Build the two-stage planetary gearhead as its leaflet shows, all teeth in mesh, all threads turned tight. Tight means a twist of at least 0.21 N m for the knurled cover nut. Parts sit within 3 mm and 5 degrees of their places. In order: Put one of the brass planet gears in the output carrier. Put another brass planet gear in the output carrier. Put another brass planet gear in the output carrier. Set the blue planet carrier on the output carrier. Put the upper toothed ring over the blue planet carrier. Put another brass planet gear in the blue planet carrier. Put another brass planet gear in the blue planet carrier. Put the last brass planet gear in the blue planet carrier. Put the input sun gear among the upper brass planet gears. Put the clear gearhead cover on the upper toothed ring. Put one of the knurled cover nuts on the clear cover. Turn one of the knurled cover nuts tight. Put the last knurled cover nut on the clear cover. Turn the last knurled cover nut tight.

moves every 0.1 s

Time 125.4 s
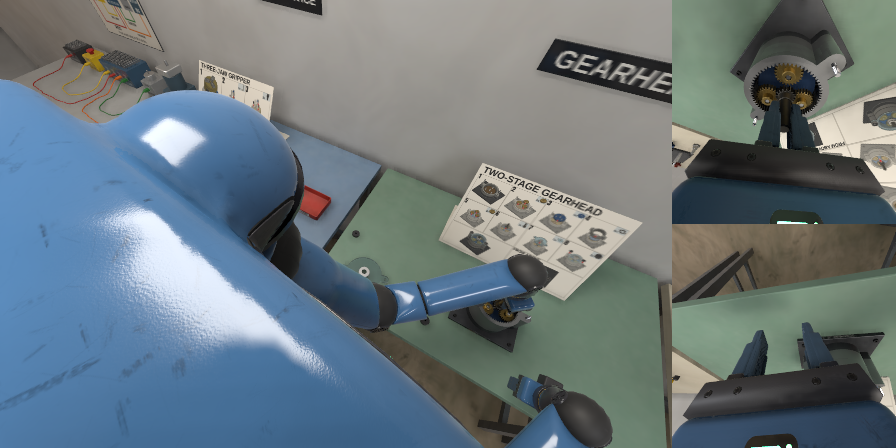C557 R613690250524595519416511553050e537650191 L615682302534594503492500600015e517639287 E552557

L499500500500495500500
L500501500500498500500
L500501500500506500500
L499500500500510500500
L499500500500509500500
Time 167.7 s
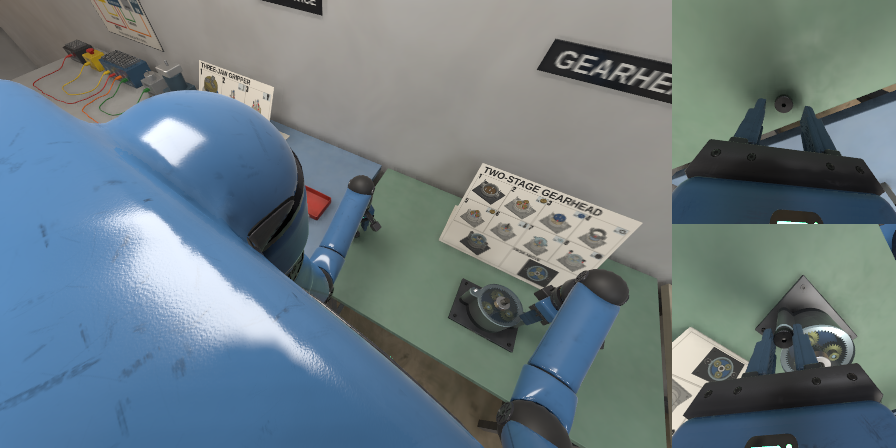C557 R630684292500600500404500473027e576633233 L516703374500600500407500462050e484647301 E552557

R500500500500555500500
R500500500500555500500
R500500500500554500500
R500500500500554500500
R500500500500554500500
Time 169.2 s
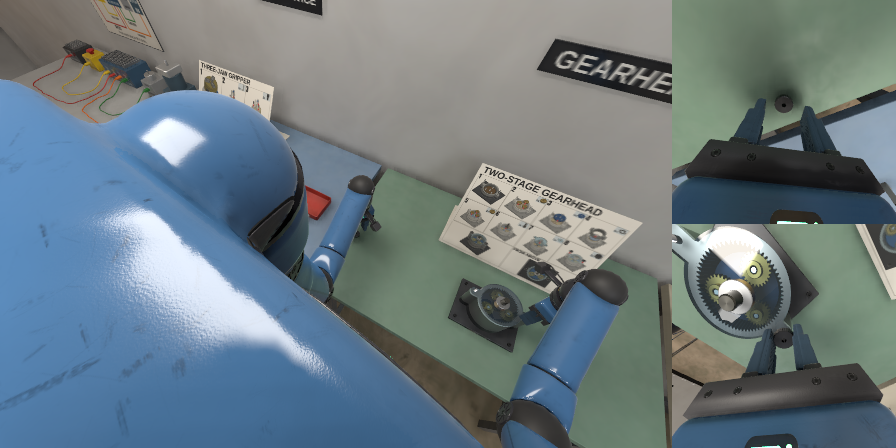C557 R630685292500600500595500531027e576633233 L516703374500600500407500462050e484647301 E552557

R500500499500554500500
R500500499500551500510
R500500500500538500507
R500500500500523500500
R500500500500510500500
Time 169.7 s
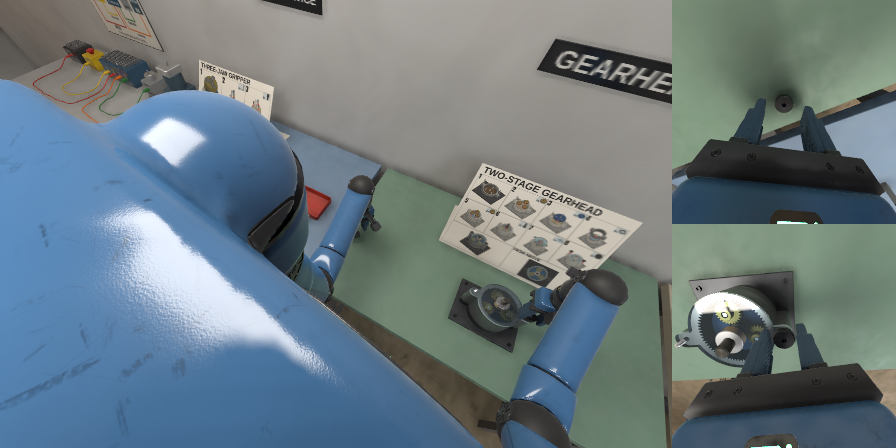C557 R630685292500600500589500454037e576633233 L516703374500600500407500462050e484647301 E552557

hold
R500500500500500500500
hold
hold
hold
R499499499500475500500
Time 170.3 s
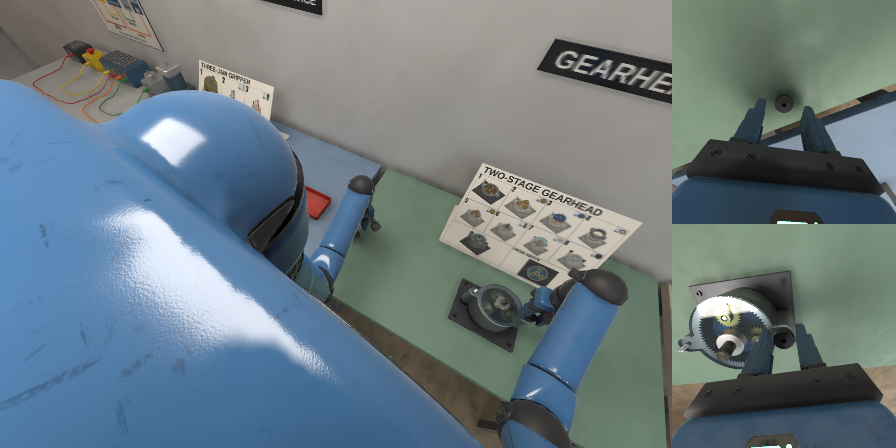C557 R630685292500600500590500457034e576633233 L516703374500600500407500462050e484647301 E552557

R499499499500451500500
R500500500500443500500
R500500500500442500500
R500499500500442500500
R500499500500442500500
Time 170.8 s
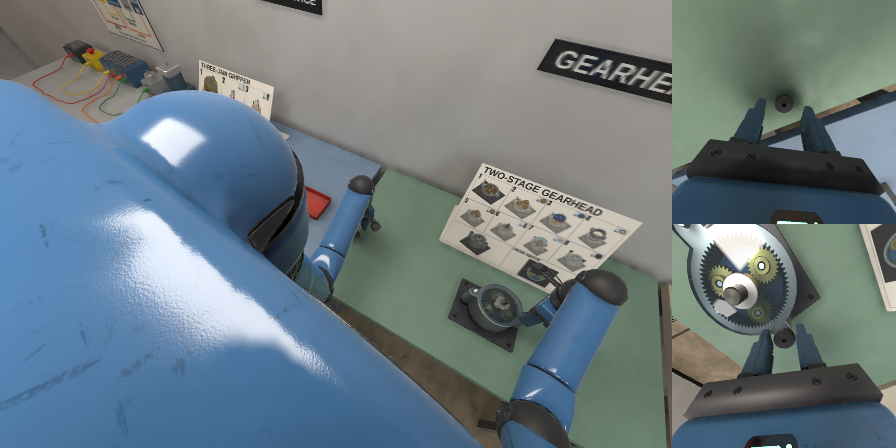C557 R630685292500600500580500560034e576633233 L516703374500600500407500462050e484647301 E552557

R500500500500442500500
R500500500500442500500
R500500500500442500500
R500499500500442500500
R500499500500442500500
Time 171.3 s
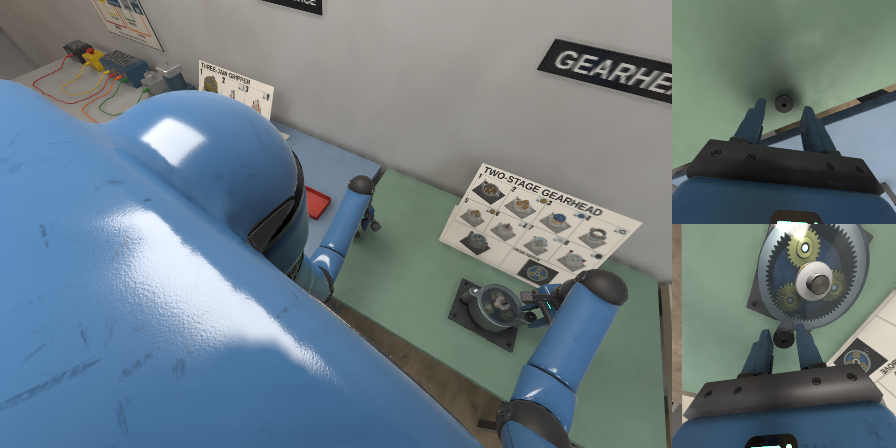C557 R630685292500600500493500600034e576633233 L516703374500600500407500462050e484647301 E552557

R500500500500442500500
R500500499500442500500
R500500499500442500500
R499500500500442500500
R499500500500442500500
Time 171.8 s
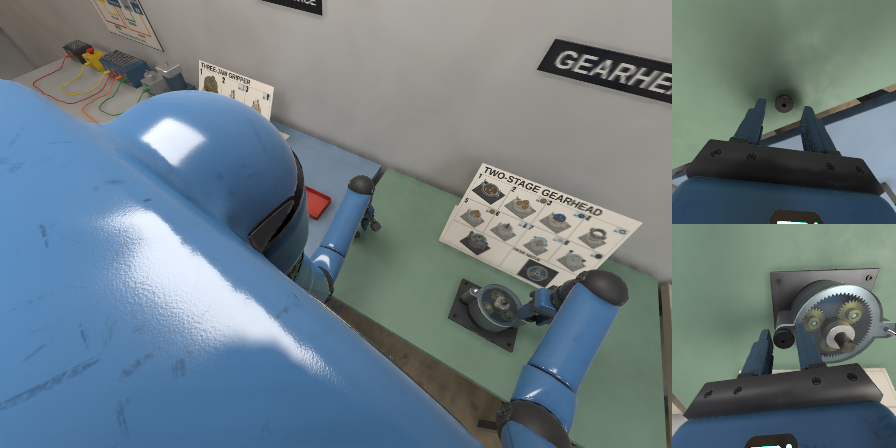C557 R630685292500600500404500528034e576633233 L516703374500600500407500462050e484647301 E552557

R500499500500441500500
R500499500500442500500
R500500500500442500500
R500500499500442500500
R500500499500442499500
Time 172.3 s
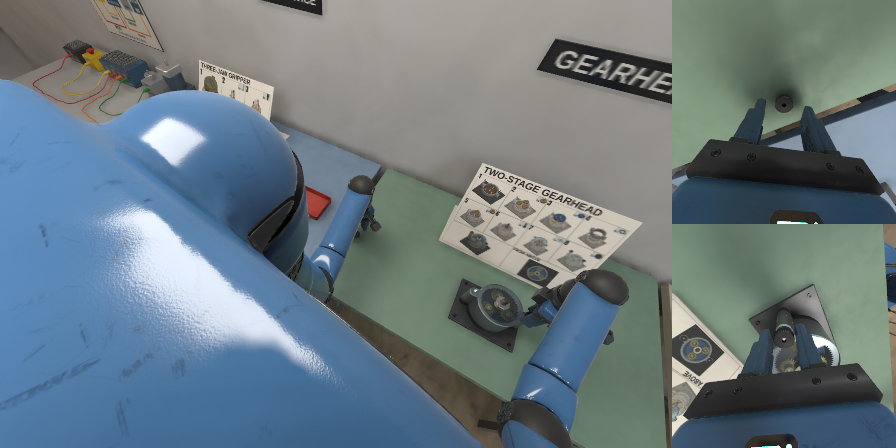C557 R630685292499600500432500427034e576633233 L516703374500600500407500462050e484647301 E552557

R500500500500442499500
R499500500500442500500
R500499500500445500484
R500499500500459500500
R500499500500476500500
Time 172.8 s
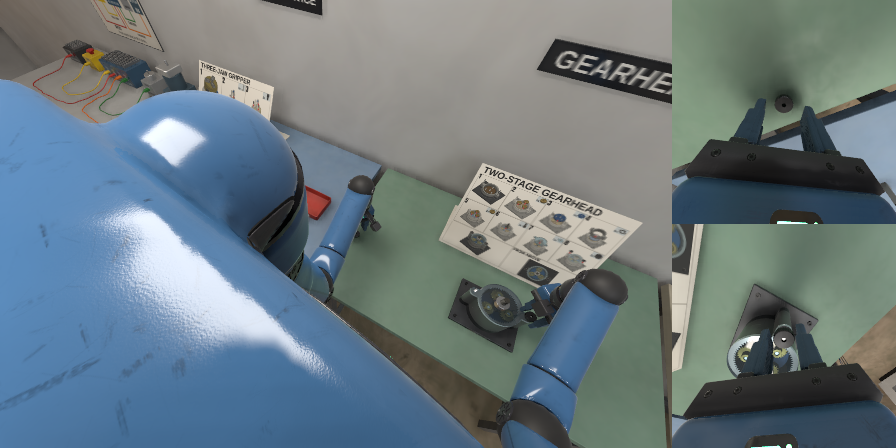C557 R630685292500600500518500402034e576633233 L516703374500600500407500462050e484647301 E552557

R500500500500490500500
hold
hold
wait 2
R500500500500524500500
R500500500500549500500
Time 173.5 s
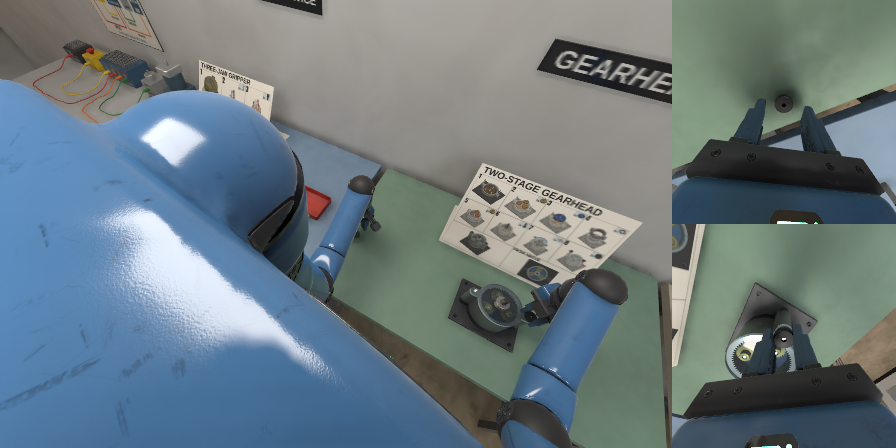C557 R630685292500600500518500402027e576633234 L516703374500600500407500462050e484647301 E552557

R500500500500558500500
R500500500500558500500
R500500500500558500500
R500500500500558500500
R500500500500558500500
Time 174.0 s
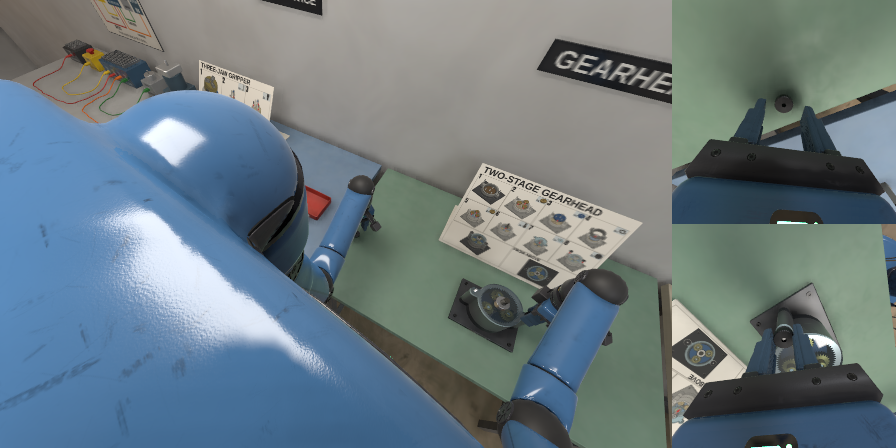C557 R630685292500600500421500438027e576633234 L516703374500600500407500462050e484647301 E552557

R500500500500558500500
R500500500500558500500
R500500500500559500500
R500500500500558500500
R500500500500558500500
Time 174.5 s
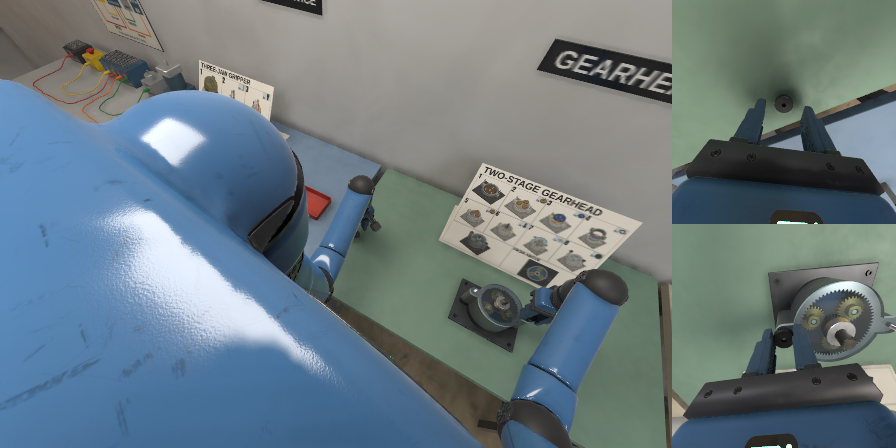C557 R630685292500600500410500543027e576633233 L516703374500600500407500462050e484647301 E552557

R500500500500559500500
R500500500500558500500
R500500500500558500500
R500500500500558500500
R500500500500558500500
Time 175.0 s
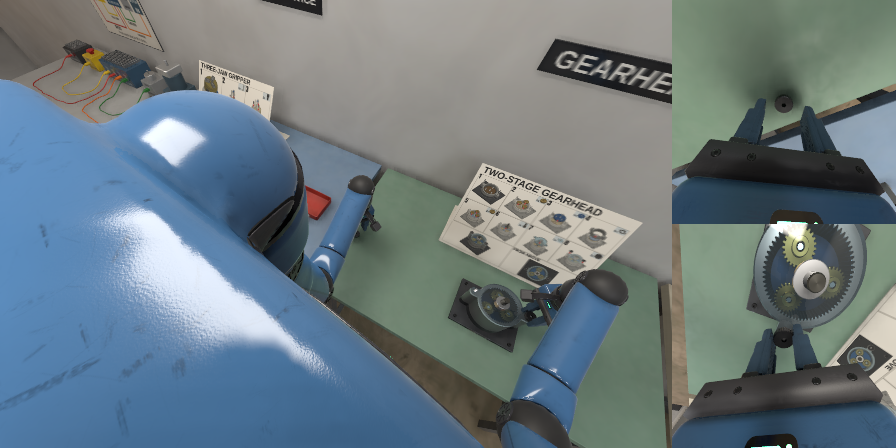C557 R630685292500600500509500600027e576633233 L516703374500600500407500462050e484647301 E552557

R500500500500558500500
R500500500500558501500
R500501500500558501500
R500501500500559500500
R500501500500558500500
